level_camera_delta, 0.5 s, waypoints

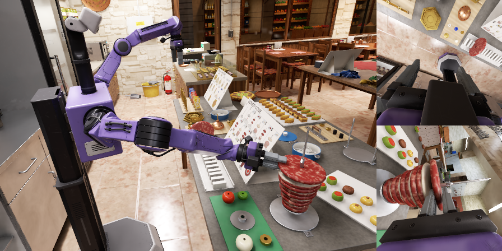R 301 477 678, 92 10 -37, 10 -99 -4, 19. L -81 236 1465, 0 100 0, 39 0 -92, 94. Base. Camera 693, -2 42 91, 100 6 0

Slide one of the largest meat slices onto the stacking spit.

R452485533511504505499 L499501500 B500500500
